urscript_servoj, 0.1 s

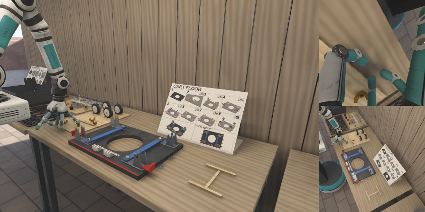R joints -12 27 137 13 27 -90, 345 88 35, -20 7 -98, 1 100 6, 34, tips 0 -25 133, 113 -37 129, 15 20 133, -15 20 133, -113 -37 128. Torso joints 693. Base. Camera -150 -1007 464, 77 57 -28, 60 -80 1
servoj([-0.2087, 0.4647, 2.3970, 0.2331, 0.4740, -1.5734])
rq_move(200)
set_thumb([0.000, -0.025, 0.133])
set_index([0.113, -0.037, 0.129])
set_middle([0.015, 0.020, 0.133])
set_ring([-0.015, 0.020, 0.133])
set_little([-0.113, -0.037, 0.128])
set_torso([0.693])
set_base([0.000, 0.000, 0.0000])

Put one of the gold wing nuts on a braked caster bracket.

servoj([-0.2073, 0.4384, 2.4006, 0.2266, 0.5036, -1.5659])
rq_move(199)
set_little([-0.109, -0.036, 0.132])
